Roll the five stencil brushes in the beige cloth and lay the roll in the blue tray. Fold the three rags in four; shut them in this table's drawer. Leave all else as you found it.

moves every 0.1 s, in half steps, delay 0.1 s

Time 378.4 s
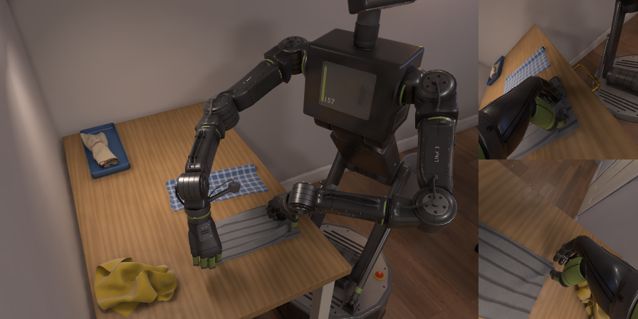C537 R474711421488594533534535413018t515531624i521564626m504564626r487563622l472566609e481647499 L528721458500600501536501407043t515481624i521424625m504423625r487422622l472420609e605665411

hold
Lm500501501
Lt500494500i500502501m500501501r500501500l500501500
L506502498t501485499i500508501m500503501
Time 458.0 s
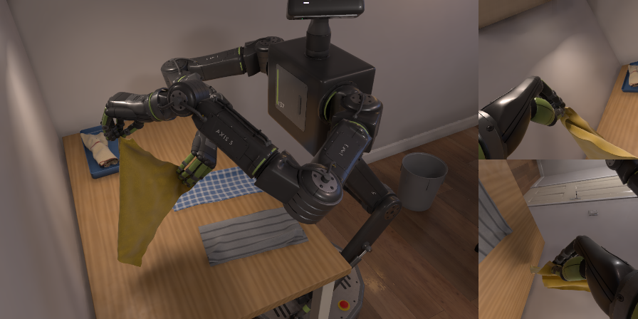C537 R462671450437571468533487406000t515539625i519552626m504551626r487547621l472549610e443641553 L428620433451586515582551474000t515463623i521452625m505454625r488453622l472451609e529624383

R533460513499502481500 L517496478500486500500
R531462514499502481500 L517496478499486498500
R530460512499500481500 L518496476499486498500
R530458510501500480500 L518498476499486498500
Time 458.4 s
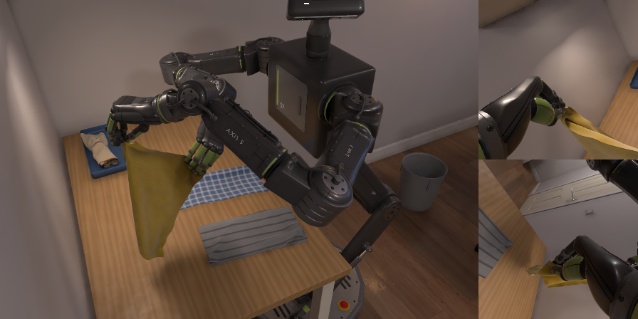C537 R469663453448579469529482406000t515539625i519552626m504551626r487547621l472549610e442636553 L431620428451586510585550483000t515463623i521452625m505454625r488453622l472451609e533623381

R531458507501500480500 L520500473499486498500
R532458505500500478500 L519504471499486498500
R532458505500500478500 L521506470500486500500e526496490
R531458503498498479500 L521508470500484500500
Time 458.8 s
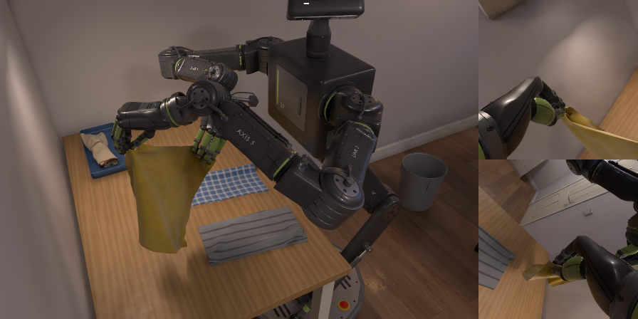C537 R476654454462587469526478406000t515539625i519552626m504551626r487547621l472549610e442630551 L436621420451587504587549493000t516461623i520454624m505454625r488453622l472451609e539623378

R528458500498498477500 L522508468499484498500t501488496
R523460498498498477500 L522512468499486498500
R519460493499498477500 L522514468499484498500
R517460489499498477500 L523516465499484498500i499508497
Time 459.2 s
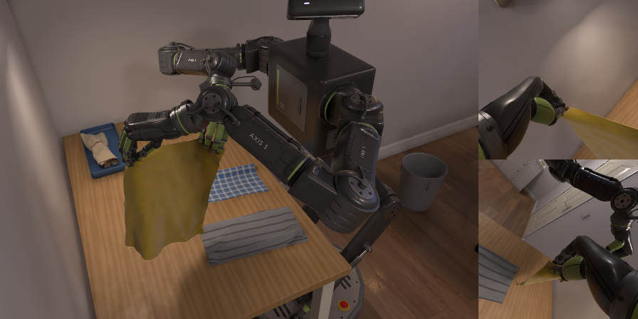C537 R482646453478592468523473406000t515539625i519552626m504551625r487547621l472549610e442627550 L440624412452587498587548503000t516461623i521453625m505454625r488453622l472451609e545624376

R516458487499498475500 L523520461499482498500
R518460485498498473500 L527524459499482498500
R515462483496498474500 L525528460499482498500
R513466484498498477500 L523526465500484500500
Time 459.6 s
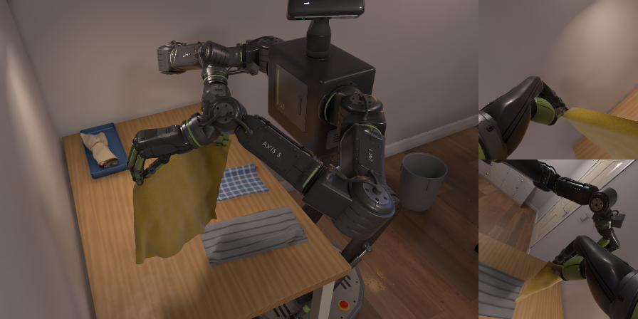C537 R486638449496594467519468407000t515539625i519552626m504551625r487547621l472549610e442626547 L445629403453588492587547514000t516461623i520452625m505454625r488453622l472451609e551626374

R510472487497498482500 L517522472500488500500
R509478490497500486500 L514514480499492498500
L507508491499496498500
L504500499
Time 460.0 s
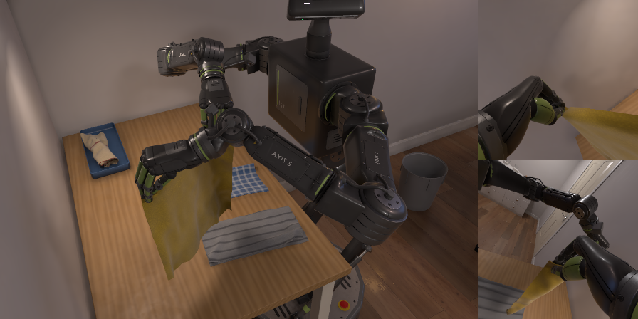C537 R488634446506594466516465408000t515539625i519552626m504551625r487547621l472549610e442626545 L448633398454588489586547520000t515460623i520452625m505456624r488453622l472451609e555628374

hold
hold
hold
hold
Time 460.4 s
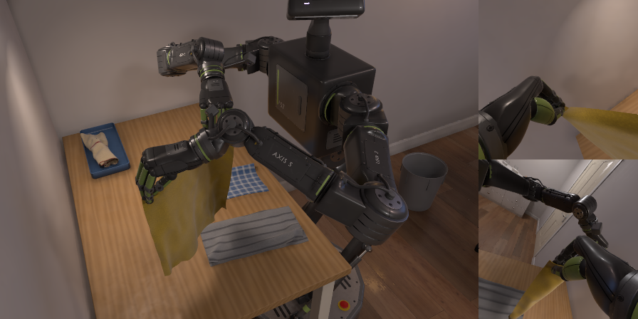C537 R488634446506594466516465408000t515539625i519552626m504551625r487547621l472549610e442626545 L448633398454588489586547520000t515460623i520452625m505456624r488453622l472451609e555628374

hold
L500496504
R500498506 L498496507
hold
